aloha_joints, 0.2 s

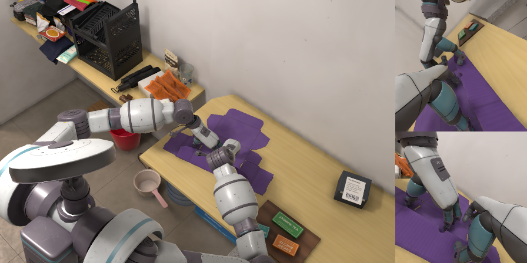R joints 52 38 -53 108 19 -70 51, 720 -116 948, 18 1 -98, 98 9 18, 37, tips 22 18 140, 23 96 141, 8 54 93. L joints 66 30 -64 88 73 -58 -42, 726 -5 921, 21 2 -98, -11 99 0, 114, tips 21 9 153, 29 -127 154, 6 -125 155. Torso joints 550. Base. Camera -293 -599 2486, 53 34 -77, 57 -82 3
[1.145, 0.522, -1.119, 1.527, 1.277, -1.006, -0.730, 0.96, 0.021, 0.009, 0.153, 0.029, -0.127, 0.154, 0.006, -0.125, 0.155, 0.901, 0.672, -0.933, 1.889, 0.334, -1.219, 0.898, 0.31, 0.022, 0.018, 0.140, 0.023, 0.096, 0.141, 0.008, 0.054, 0.093, 0.550, 0.000, 0.000, 0.000]

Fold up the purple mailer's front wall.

[1.160, 0.502, -1.146, 1.505, 1.244, -1.035, -0.717, 0.95, 0.021, 0.010, 0.153, 0.034, -0.124, 0.155, 0.006, -0.125, 0.154, 0.910, 0.666, -0.944, 1.861, 0.324, -1.193, 0.903, 0.28, 0.023, 0.022, 0.138, 0.023, 0.096, 0.141, 0.008, 0.054, 0.092, 0.549, 0.000, 0.000, 0.001]
